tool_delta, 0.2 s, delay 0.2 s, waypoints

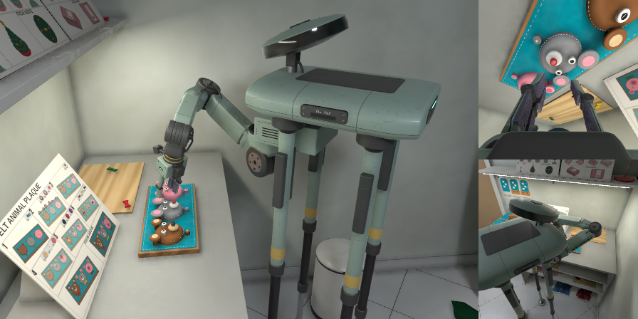R -240 646 1131, -26 93 28, -67 4 -74, 45. Base. Camera 752, 0 43 90, 100 -1 0

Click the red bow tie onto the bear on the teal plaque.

R460512516493509466508 B500500500
